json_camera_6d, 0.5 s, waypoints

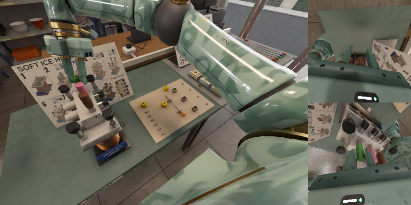R -247 -74 380, -7 89 45, 98 14 -13, 30. L -478 43 290, 1 65 76, -30 -72 62, 41. Base. Camera 520, 0 -65 -76
{"right": {"position": [-0.247, -0.074, 0.380], "rotation": [0.180, -0.437, 0.881, 0.981, 0.144, -0.129], "gripper": 0.030}, "left": {"position": [-0.478, 0.043, 0.290], "rotation": [-0.955, 0.234, -0.184, -0.297, -0.725, 0.622], "gripper": 0.041}, "base": [0.000, 0.000, 0.000]}

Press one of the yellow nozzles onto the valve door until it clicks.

{"right": {"position": [-0.247, -0.086, 0.363], "rotation": [0.178, -0.450, 0.875, 0.981, 0.148, -0.124], "gripper": 0.030}, "left": {"position": [-0.461, 0.023, 0.288], "rotation": [-0.959, 0.140, -0.246, -0.266, -0.740, 0.618], "gripper": 0.049}, "base": [0.000, 0.000, 0.000]}
